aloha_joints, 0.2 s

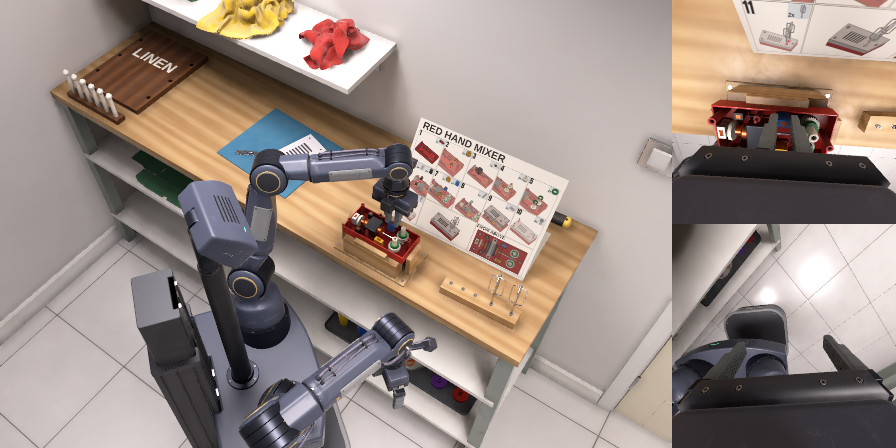R joints -41 -12 -21 108 -23 91 22, 296 -242 67, 0 0 -100, -1 -100 0, 110. L joints -27 20 -9 71 -16 97 55, 456 166 115, -1 1 -100, 60 -80 -1, 17. Torso joints 297. Base. Camera 17 -838 1484, 17 60 -79, 95 -30 -2
[-0.479, 0.345, -0.154, 1.234, -0.284, 1.688, 0.953, 0.15, -0.717, -0.215, -0.361, 1.876, -0.398, 1.595, 0.392, 1.00, 0.297, 0.000, 0.000, 0.000]

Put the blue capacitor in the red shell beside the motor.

[-0.480, 0.339, -0.156, 1.243, -0.286, 1.678, 0.962, 0.10, -0.717, -0.216, -0.361, 1.877, -0.398, 1.596, 0.393, 1.00, 0.297, 0.000, 0.000, 0.000]
